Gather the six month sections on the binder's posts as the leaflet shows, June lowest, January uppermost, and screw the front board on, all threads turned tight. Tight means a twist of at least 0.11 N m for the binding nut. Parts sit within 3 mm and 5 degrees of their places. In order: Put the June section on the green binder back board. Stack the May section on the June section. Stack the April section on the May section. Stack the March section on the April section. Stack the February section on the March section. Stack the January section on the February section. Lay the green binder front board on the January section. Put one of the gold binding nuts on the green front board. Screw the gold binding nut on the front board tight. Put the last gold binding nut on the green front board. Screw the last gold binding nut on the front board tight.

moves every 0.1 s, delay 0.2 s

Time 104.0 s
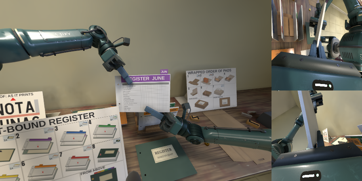C532 R512565320412462527510542590005e624557276 L496541331560570461491458410005e415509296

hold
hold
L500500500500500500519
hold
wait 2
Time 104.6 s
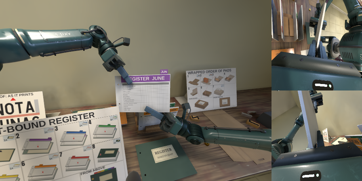C532 R512565320412462527510542590005e624557275 L496541331560570461491458410014e415509296

L500500500
hold
L500497502
L500492504
R499500504497500500500 L500486506
R498501512491502498500 L500481509
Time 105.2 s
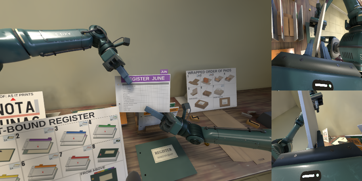C532 R512565320412462527510542590005e624557276 L496541332560570461491458410024e416509296

R495499517487502497500e499494504 L501481510
R491497516483502496500e498492505 L503485509501499500500
R487496514480501495500 L505489508502499501500
R483494513478500495500 L507494507502499501500
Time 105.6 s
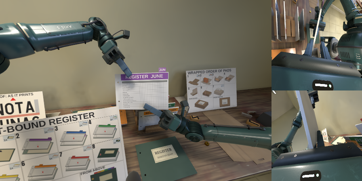C532 R510563324412464531510550586006e623556277 L496534335560570462492458410025e420507297

R479495513477499495500 L509499506503499500500
R476495514477498495500 L509503507503499500500
R472496515478498496500 L510506507503499501500
R468496517479498497500e479489527 L513510506503499501500
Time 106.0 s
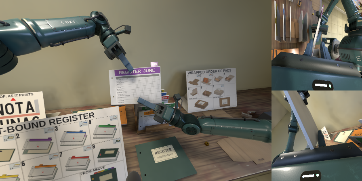C532 R502559329410478537511572569011e619554282 L498532341560573467495462408025e425506298

R465496518480497497500e473482531 L516515504503499501500
R461497521480497496500 L519519502503500501500
R461505520480498497500 L512517508504498501500
R459508517482499498500e460472530 L512518509504498502500e508500502
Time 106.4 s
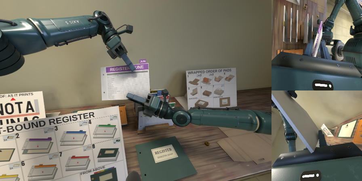C532 R489557334408488538509586549015e609550294 L501535346559576473499468405025e428507299

R460511515484500498500e457472527 L512519510504498502500
R459511513487501498500e455473524 L514522510504498501500
R459513510489501498500e452479521 L514526511505497500500
R460514505491500499500 L512528512505497500500
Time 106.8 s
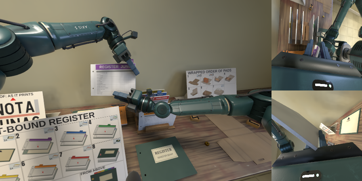C532 R473563340409497541509596528011e592542305 L504540351557580480503474403025e433508301

R466524498492500500500 L508523514506497500500
R480520496 L505516510
R494508498
hold
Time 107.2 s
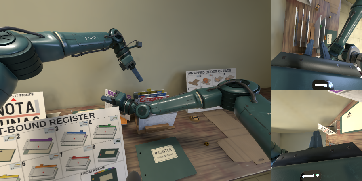C532 R457570341409501542508598516000e577543310 L509551356556582488507481402024e435511303

hold
hold
hold
hold
